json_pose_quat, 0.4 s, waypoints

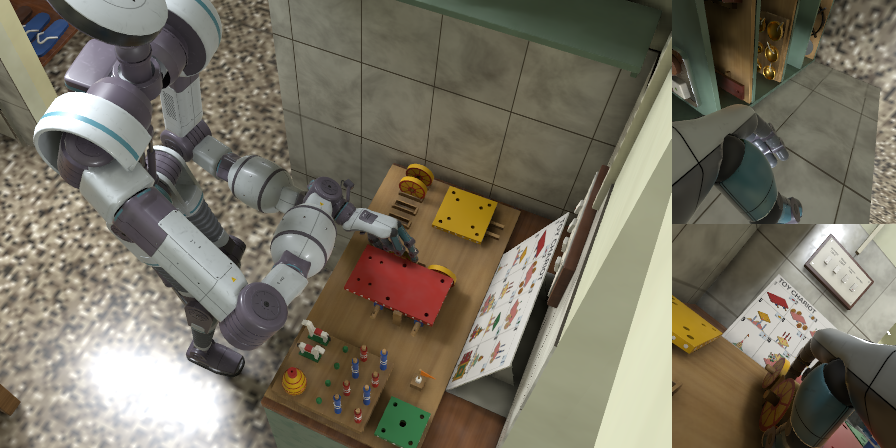R 639 11 908, 54 -22 -82, 82 -11 57, 48, tips 22 12 153, 21 104 155, 9 56 79. L 332 275 711, -44 83 -34, -71 -9 70, 56, tips 22 -19 153, 30 -96 155, 6 -96 154. Base. Camera 834 -949 2585, -19 50 -84, 95 31 -3
{"right": {"position": [0.639, 0.011, 0.908], "rotation": [0.268, 0.730, 0.612, 0.143], "gripper": 0.048, "thumb": [0.022, 0.012, 0.153], "index": [0.021, 0.104, 0.155], "middle": [0.009, 0.056, 0.079]}, "left": {"position": [0.332, 0.275, 0.711], "rotation": [0.071, -0.470, 0.671, 0.569], "gripper": 0.056, "thumb": [0.022, -0.019, 0.153], "index": [0.030, -0.096, 0.155], "middle": [0.006, -0.096, 0.154]}, "base": [0.000, 0.000, 0.000]}

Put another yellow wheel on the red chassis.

{"right": {"position": [0.639, 0.011, 0.907], "rotation": [0.268, 0.731, 0.612, 0.142], "gripper": 0.049, "thumb": [0.023, 0.011, 0.153], "index": [0.021, 0.105, 0.155]}, "left": {"position": [0.332, 0.276, 0.712], "gripper": 0.057}}
